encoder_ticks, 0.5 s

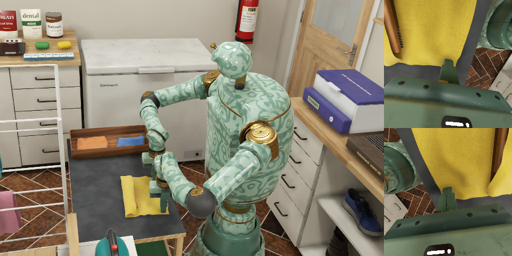R joints 71 29 -88 119 99 -111 38, 358 -77 14, 2 1 -100, 100 -4 2, 0. L joints 80 35 -98 120 98 -99 20, 365 115 13, 0 0 -100, -99 14 0, 0. Torso joints 319. Base. Camera 712 1371 1132, -28 -82 -50, -96 28 8
2850,2374,1046,3399,3174,783,2476,0,2958,2447,936,3416,3168,923,2278,0,319,0,0,2048

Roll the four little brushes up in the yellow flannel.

2858,2376,1048,3402,3182,781,2479,5,2965,2449,938,3421,3173,919,2281,2,318,0,0,2048
